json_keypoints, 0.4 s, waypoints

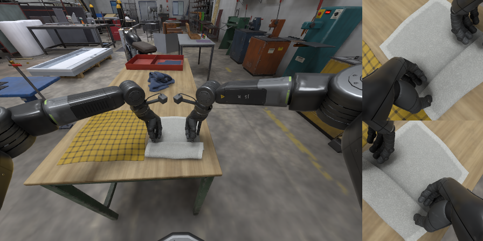R 515 -46 848, -52 7 -85, 84 22 -49, 25, tips 15 28 124, 21 69 125, 4 69 125, -12 68 122, -27 70 109. L 517 109 849, -51 -7 -86, -84 23 49, 30, tips 15 -24 124, 21 -69 125, 4 -69 125, -13 -69 122, -28 -71 109. Base. Camera 169 0 1267, 74 -1 -67, -1 -100 0
{"right": {"points": [577.5, -54.3, 950.5, 496.4, -51.2, 859.4, 534.4, -41.3, 837.0], "thumb": [15.3, 28.3, 124.2], "index": [21.0, 68.6, 125.1], "middle": [4.0, 68.7, 124.9], "ring": [-12.4, 68.0, 121.6], "little": [-27.5, 69.7, 109.5]}, "left": {"points": [578.8, 116.7, 951.4, 496.4, 114.4, 860.6, 538.3, 102.8, 836.5], "thumb": [15.1, -24.3, 124.1], "index": [20.9, -69.0, 125.3], "middle": [4.3, -68.9, 125.3], "ring": [-12.5, -69.3, 121.6], "little": [-28.0, -71.1, 109.1]}, "base": [0.0, 0.0, 0.000]}

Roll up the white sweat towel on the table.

{"right": {"points": [548.4, -54.4, 976.8, 490.2, -51.6, 869.2, 535.9, -40.7, 855.8], "thumb": [15.3, 24.9, 124.8], "index": [21.0, 68.1, 125.0], "middle": [3.8, 69.0, 124.9], "ring": [-12.4, 69.4, 121.6], "little": [-27.4, 71.1, 109.5]}, "left": {"points": [550.2, 116.6, 976.5, 491.9, 114.2, 868.8, 538.4, 102.5, 855.4], "thumb": [15.1, -24.0, 124.1], "index": [21.0, -69.0, 125.3], "middle": [4.2, -68.7, 125.2], "ring": [-12.5, -69.4, 121.6], "little": [-27.9, -71.3, 109.2]}, "base": [0.0, 0.1, 0.000]}
